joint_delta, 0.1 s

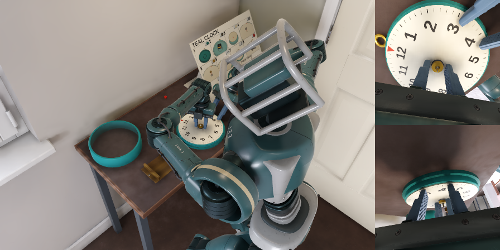R joints 74 85 -99 118 -67 45 117, 357 -264 37, 13 61 -78, -98 21 0, 40. L joints 82 -17 -97 69 85 -83 -166, 375 -176 38, 0 0 -100, -95 -31 0, 29. Torso joints 333. Base. Camera -155 643 1093, 40 -55 -74, -81 -58 -1

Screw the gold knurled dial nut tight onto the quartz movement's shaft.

R497496497497494498502501 L496501505497499499560500 B500500500
